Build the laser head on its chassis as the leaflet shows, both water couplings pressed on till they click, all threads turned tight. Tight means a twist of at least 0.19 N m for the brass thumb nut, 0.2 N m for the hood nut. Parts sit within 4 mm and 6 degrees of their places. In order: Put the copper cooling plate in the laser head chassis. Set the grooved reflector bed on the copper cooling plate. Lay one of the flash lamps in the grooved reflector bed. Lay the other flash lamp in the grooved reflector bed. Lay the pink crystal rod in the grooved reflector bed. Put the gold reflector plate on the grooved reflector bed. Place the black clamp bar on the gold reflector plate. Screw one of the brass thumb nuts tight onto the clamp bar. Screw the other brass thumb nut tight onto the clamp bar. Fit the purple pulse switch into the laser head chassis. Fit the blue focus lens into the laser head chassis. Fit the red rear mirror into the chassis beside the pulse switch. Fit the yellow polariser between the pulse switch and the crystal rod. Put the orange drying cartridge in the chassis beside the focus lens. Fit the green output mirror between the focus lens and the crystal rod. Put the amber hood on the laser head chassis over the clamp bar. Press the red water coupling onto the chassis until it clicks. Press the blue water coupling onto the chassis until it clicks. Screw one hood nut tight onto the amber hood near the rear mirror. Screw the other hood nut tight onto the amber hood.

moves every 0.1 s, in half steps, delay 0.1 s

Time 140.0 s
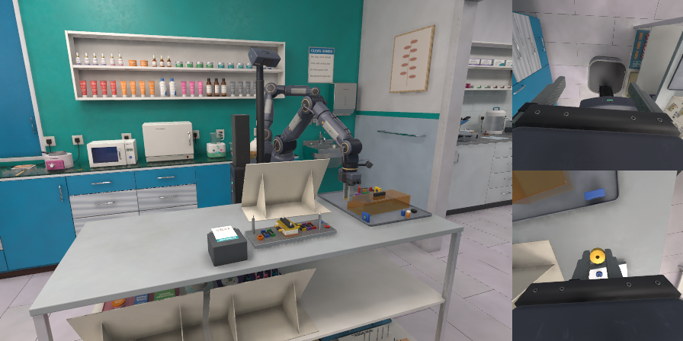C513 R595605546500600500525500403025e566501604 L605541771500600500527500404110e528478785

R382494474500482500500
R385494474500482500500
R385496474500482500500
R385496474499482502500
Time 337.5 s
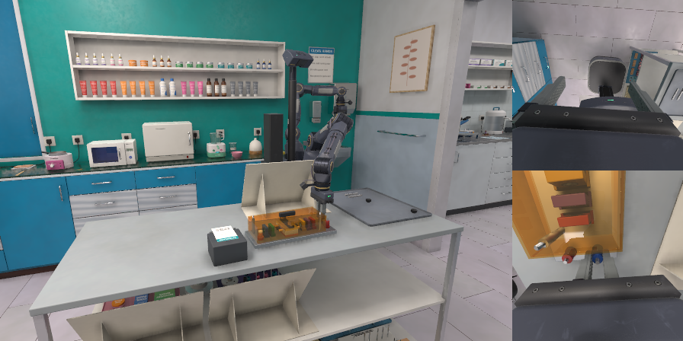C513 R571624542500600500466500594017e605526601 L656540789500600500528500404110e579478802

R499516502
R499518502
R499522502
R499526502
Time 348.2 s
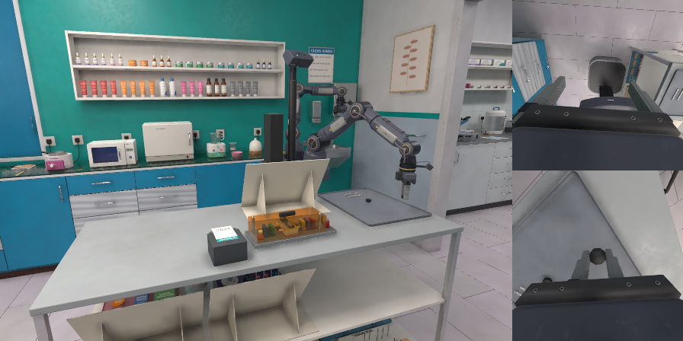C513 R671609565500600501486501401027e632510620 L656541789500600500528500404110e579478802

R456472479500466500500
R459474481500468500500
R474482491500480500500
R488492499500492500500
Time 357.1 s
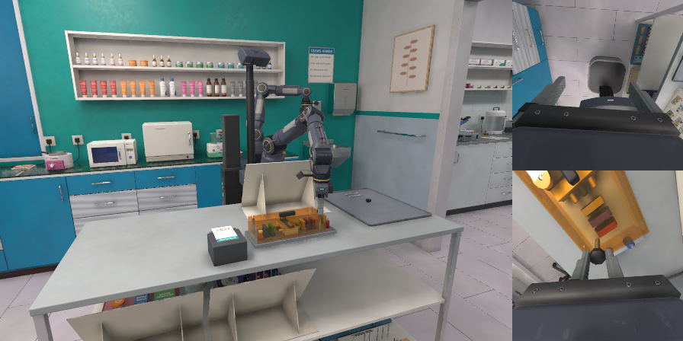C513 R566610524500600500532500595027e568518595 L589541767500600500528500404110e512478780

R498498503500460500500
R497498500500412500500
R497498500500388500500
R497496500500384500500
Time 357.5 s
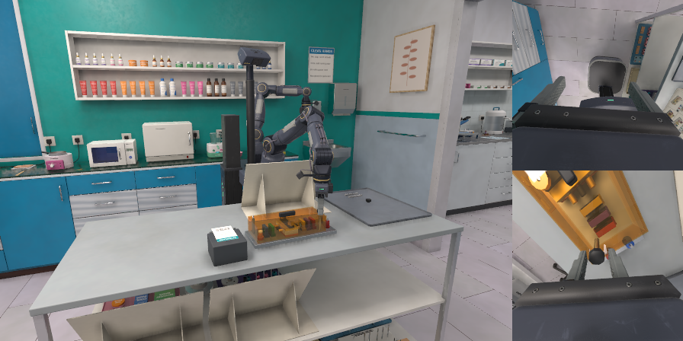C513 R566610524500600501496499600037e566517594 L589541767500600500528500404110e512478780

R497496500500386500500
R497498500500382500500
R499498502500386500500
R499498502501384498500
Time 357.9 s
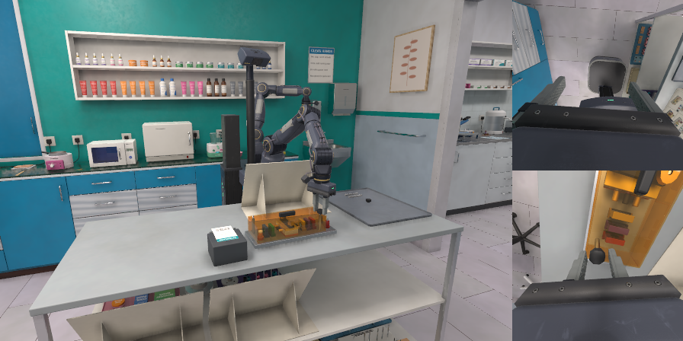C513 R566610524499600500424499565037e562515593 L589541767500600500528500404110e512478780

R497498500501384498500
R497498500500384500500
R497498500498384499500
R499498502500386500500
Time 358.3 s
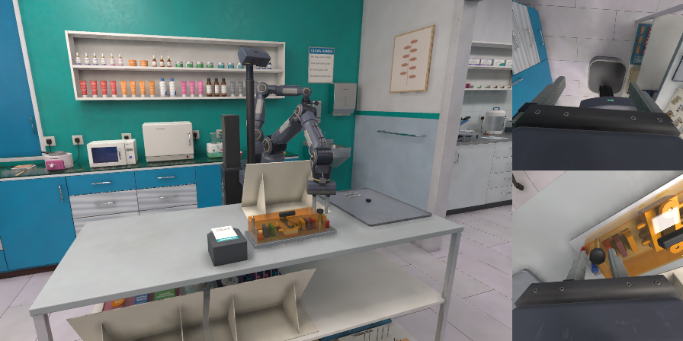C513 R566610524499600500401500489037e557513592 L589541767500600500528500404110e512478780

R498498503500384500500
R499498502500384500500
R497498500500386500500
R497498500500382500500
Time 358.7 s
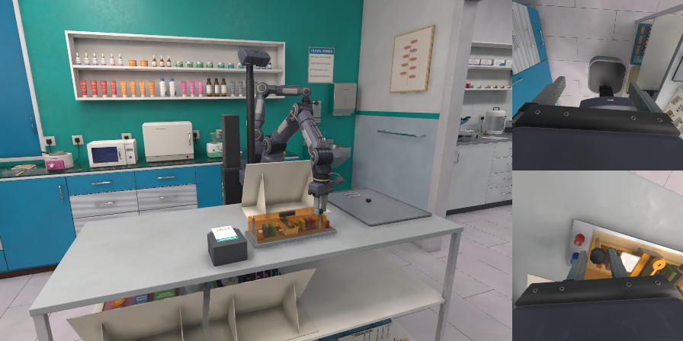C513 R566610524500600500432500426037e554512591 L589541767500600500528500404110e512478780

R497496500500384500500
R499498502500386500500
R499498502500386500500
R498498503500384500500
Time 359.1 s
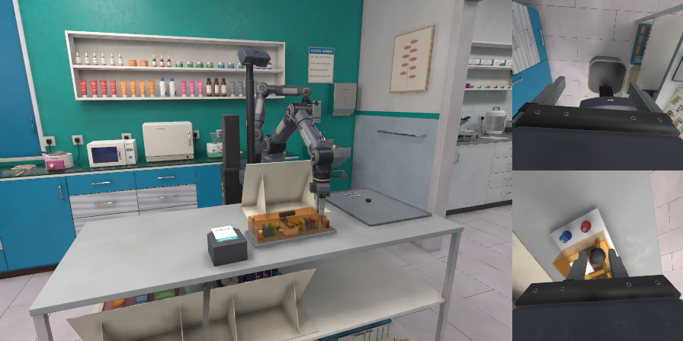C513 R566610524499600500520500402037e548512589 L589541767500600500528500404110e512478780

R497498500498386499500
R499498502500390500483
R499498502500430500500
hold
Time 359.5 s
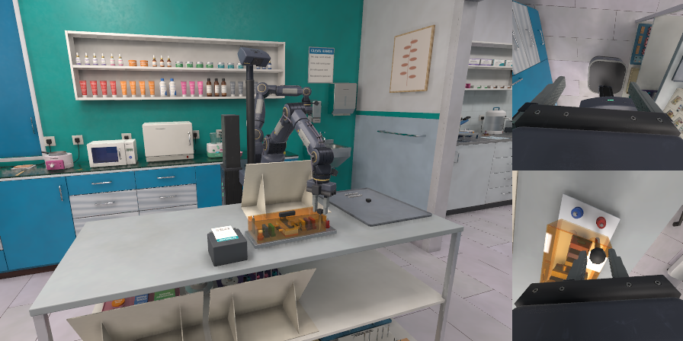C513 R566610524499600500583500444037e544512588 L589541767500600500528500404110e512478780

R498498503500496500500
hold
hold
hold
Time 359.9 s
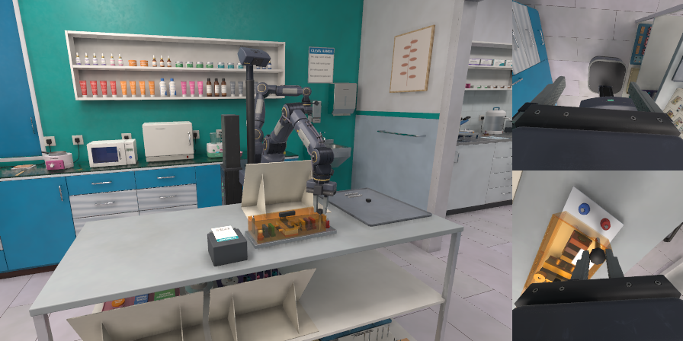C513 R566610524500600499586500448027e544511589 L589541767500600500528500404110e512478780

hold
R499498502501546498490
R498498503501592498500
R498498503500614500500
R498498503500614500500
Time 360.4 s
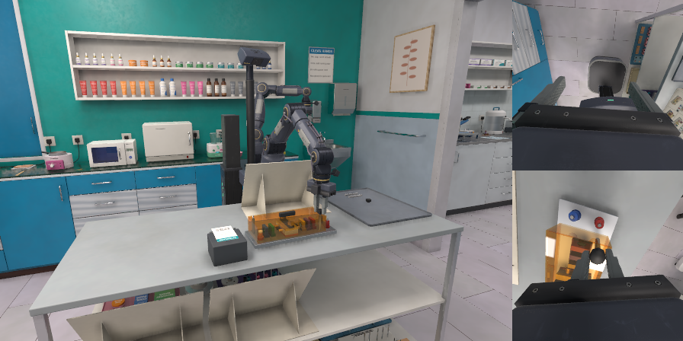C513 R566610524500600500549500413027e547511589 L589541767500600500528500404110e512478780

R498498503500616500500
R498498503500614500500
R498498503500618500500
R498498503500616500500
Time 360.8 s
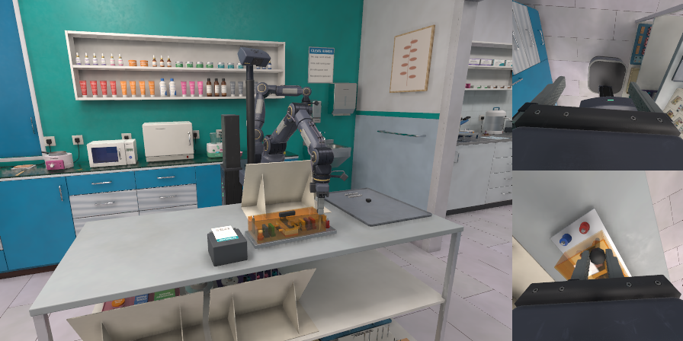C513 R566610524500600500470500405027e552512591 L589541767500600500528500404110e512478780

R498498503500618500500
R498498503500618500500
R498498503500616500500
R498498503500616500500
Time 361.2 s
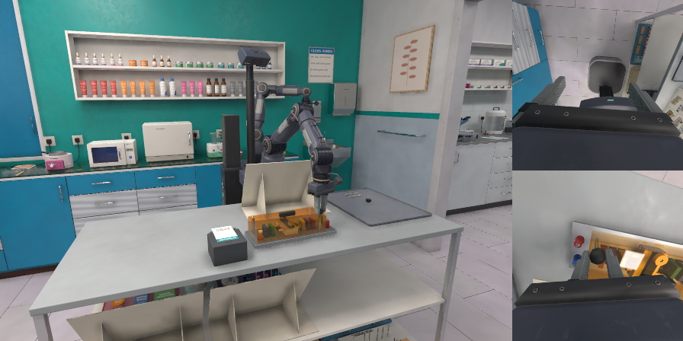C513 R566610524500600500410500457027e556513592 L589541767500600500528500404110e512478780

R498498503500618500500
R498498503500614500500
R498500503500616500500
R498500503500616500500
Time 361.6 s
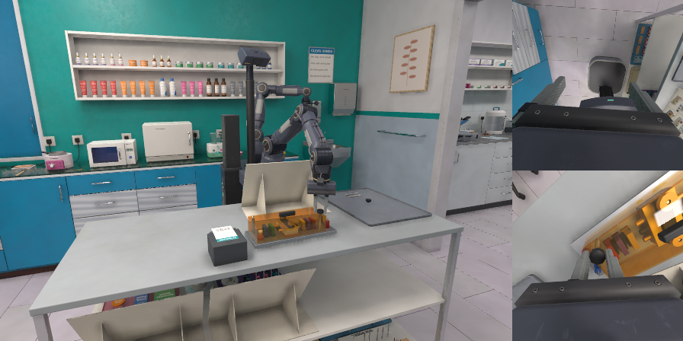C513 R566610524500600500408500538027e561514593 L589541767500600500528500404110e512478780

R498500503500616500500
R498500503500614500500
R498500503500614500500
R498500503500616500500
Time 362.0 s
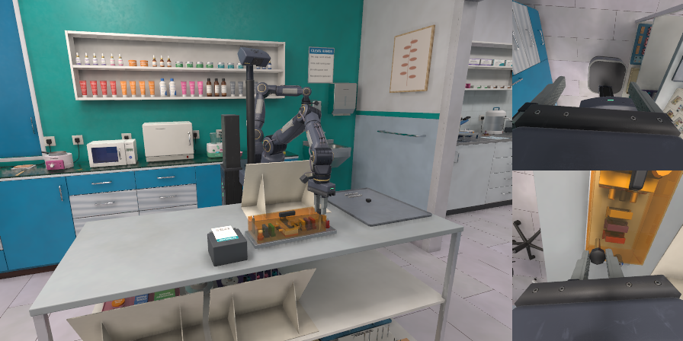C513 R566610524500600500465500594027e565516594 L589541767500600500528500404110e512478780

R498500503500616500500
R498500503500610500510
R498498503500568500509
R498498503500520500500
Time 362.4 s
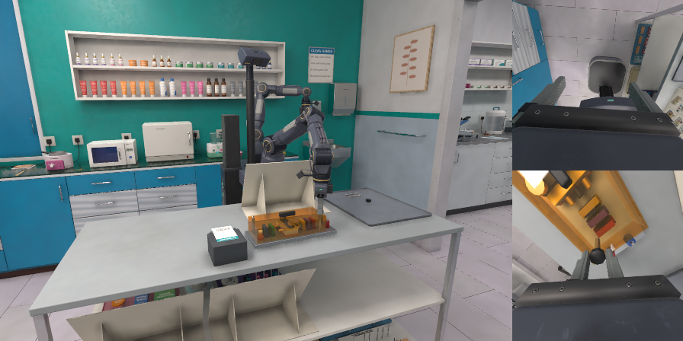C513 R566610524500600500534500594027e568518595 L589541767500600500528500404110e512478780

R498498503500460500500
R498498503500412500500
R497498500500388500500
R497498500500384500500
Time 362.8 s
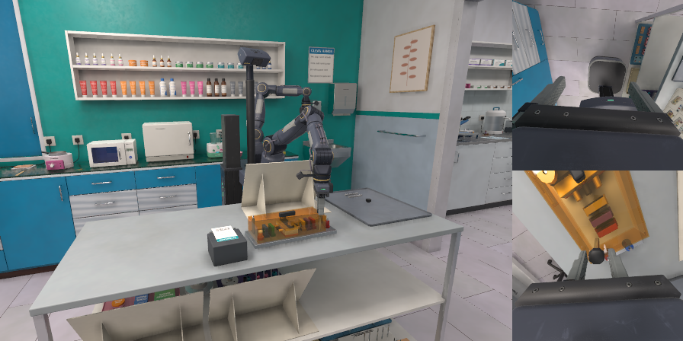C513 R566610525500600500496500600036e567517595 L589541767500600500528500404110e512478780

R497498500500386500500
R497498500500384500500
R497498500500384500500
R499498502500386500500
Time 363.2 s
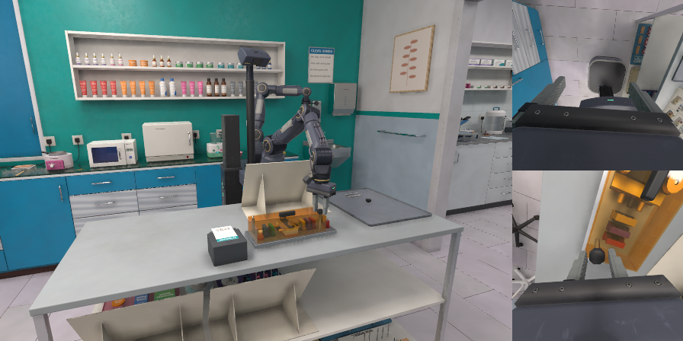C513 R566610524500600500424500564036e563515593 L589541767500600500528500404110e512478780

R497498500500386500500
R497498500500386500500
R497496500500384500500
R499496502500386500500
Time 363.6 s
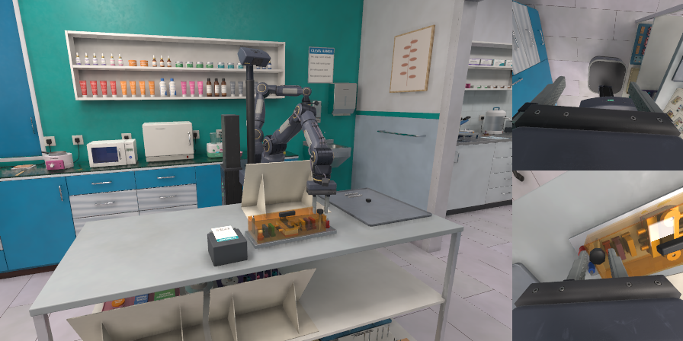C513 R566610524500600500402500479036e557513592 L589541767500600500528500404110e512478780

R499498502500384500500
R496500502500386500500
R497498500500384500500
R499498502500384500500
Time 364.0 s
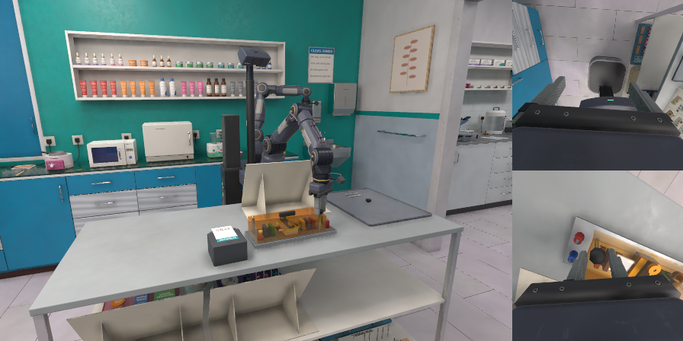C513 R566611524500600500441500420036e554512591 L589541767500600500528500404110e512478780

R499496502500384500500
R499498502500384500500
R499498502500384500500
R499498502500384500500
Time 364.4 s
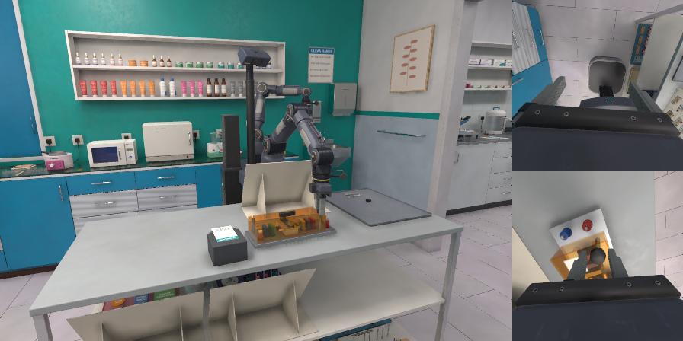C513 R566610524500600500529500404036e548512589 L589541767500600500528500404110e512478780

R496498502500384500500
R497498500500392500484
R499498502500430500500
R499498502500472500500
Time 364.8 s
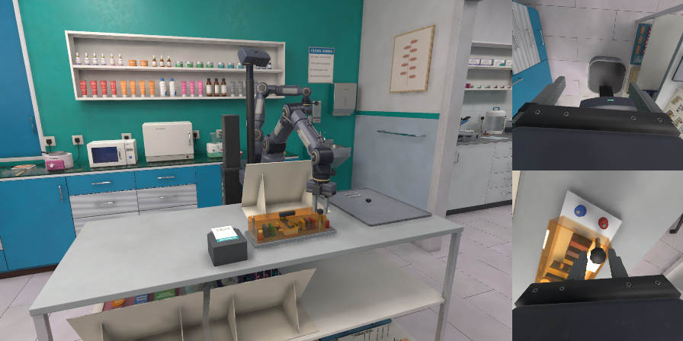C513 R566610524500600500584500446030e544512588 L589541767500600500528500404110e512478780

hold
hold
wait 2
R499498502498500499490
R499498502498508499500
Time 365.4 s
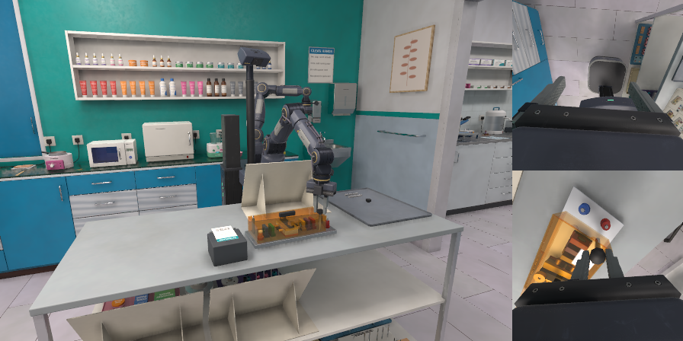C513 R566610524500600500586500448027e544512588 L589541767500600500528500404110e512478780

R499498502500546500500
R498498503500588500500
R498498503500610500500
R498498503500614500500
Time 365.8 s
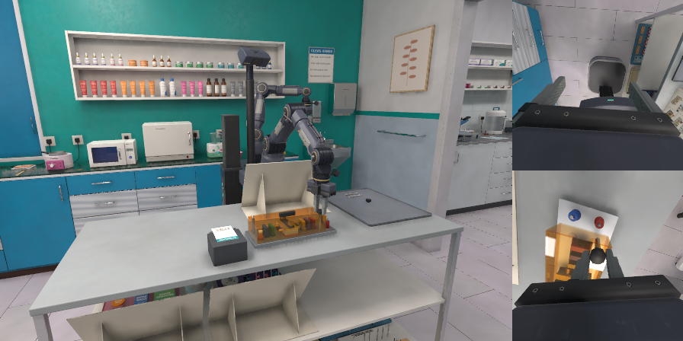C513 R566610524499600500549500413027e547512589 L589541767500600500528500404110e512478780

R498498503498616499500
R498498503500616500500
R498498503500614500500
R498498503500614500500
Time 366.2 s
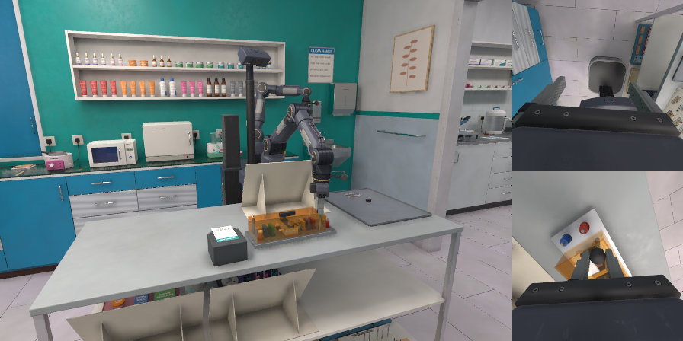C513 R566610524499600500470500405027e552512590 L589541767500600500528500404110e512478780

R498498503500618500500
R498498503500618500500
R498498503500618500500
R498498503500616500500
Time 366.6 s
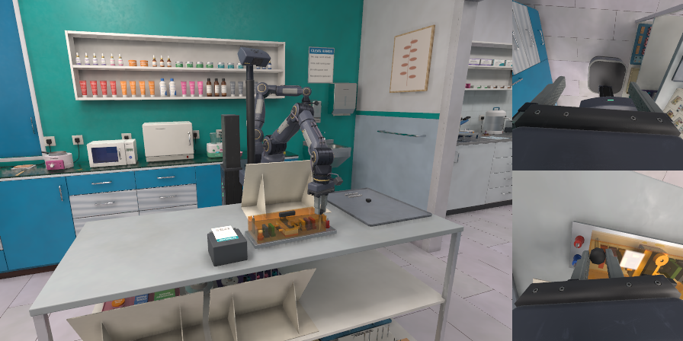C513 R566610524500600500409500458027e556513592 L589541767500600500528500404110e512478780

R498498503500616500500
R498498503500614500500
R498498503500616500500
R498498503500616500500
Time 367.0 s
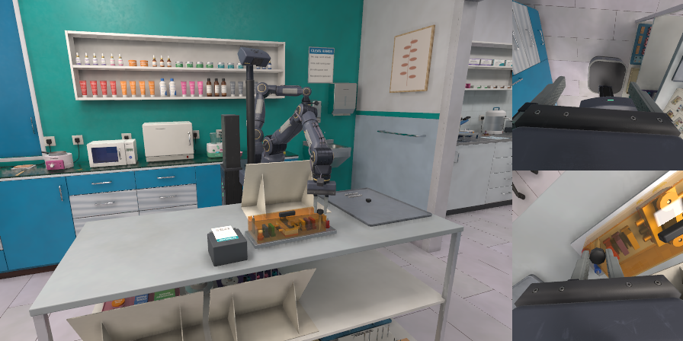C513 R566610524500600500407500537027e560514593 L589541767500600500528500404110e512478780

R498500503500618500500
R498500503500614500500
R498500503500616500500
R498500503500616500500
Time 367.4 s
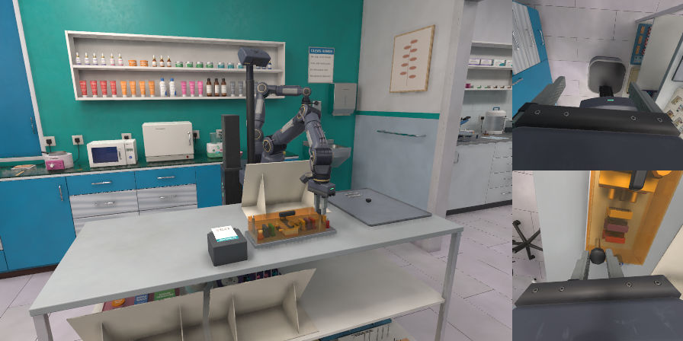C513 R566611524500600501455500590027e564516594 L589541767500600500528500404110e512478780

R498500503500616500500
R498500503500610500510
R498500503500570500509
R498500503500522500500
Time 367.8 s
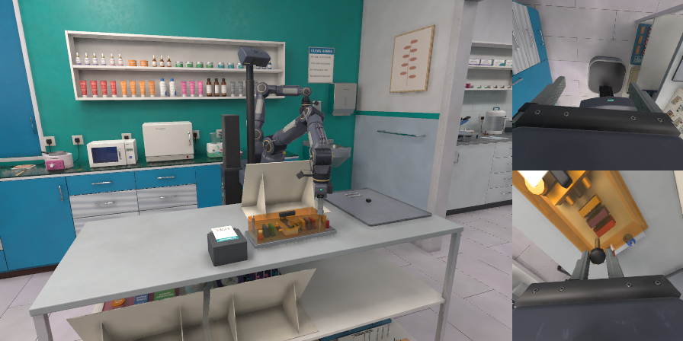C513 R566611524500600500531499595027e568518595 L589541767500600500528500404110e512478780

R498500503500460500500
R498498503500412500500
R497496500500390500500
R497498500498384499500
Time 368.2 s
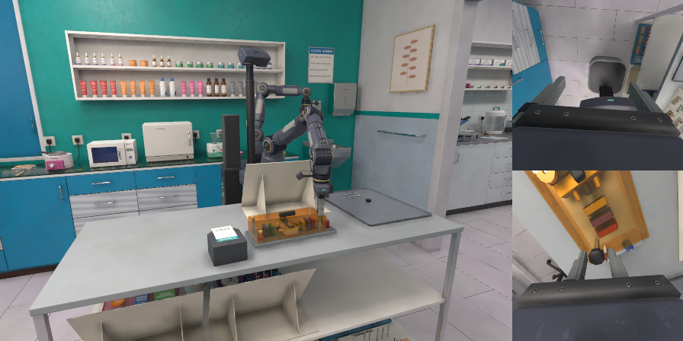C513 R566611525500600501486499599036e566517594 L589541767500600500528500404110e512478780

R497500500498386499500
R497498500500386500500
R497496500500386500500
R499498502500386500500
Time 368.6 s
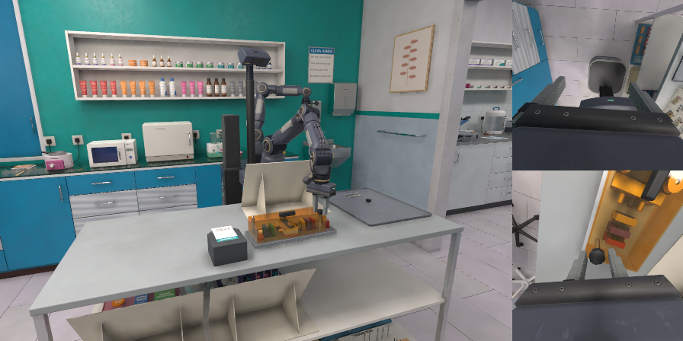C513 R566611524500600501418500557036e561515593 L589541767500600500528500404110e512478780

R497498500500386500500
R497498500500384500500
R497496500500382500500
R498498503500384500500
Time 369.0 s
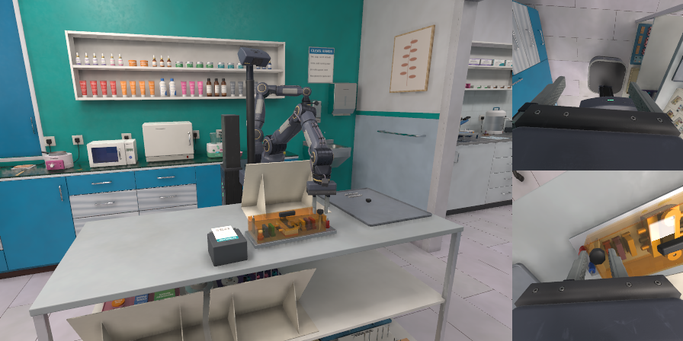C513 R566611524500600501402500479036e557513592 L589541767500600500528500404110e512478780

R499498502500384500500
R499498502500386500500
R497498500500386500500
R499498502500384500500
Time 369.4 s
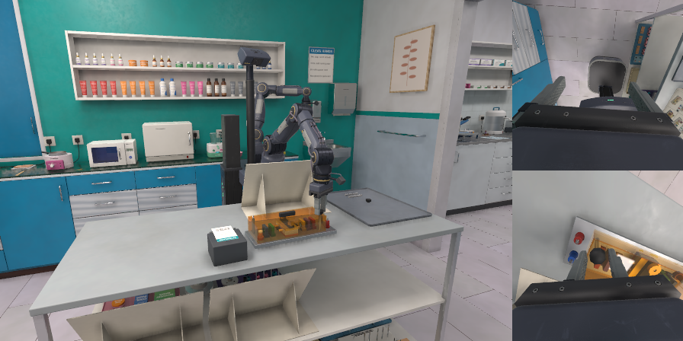C513 R566611524499600500450500413036e553512590 L589541767500600500528500404110e512478780

R499498502498386499500
R499498502498386499500
R496498502500386500500
R497498500500386500500
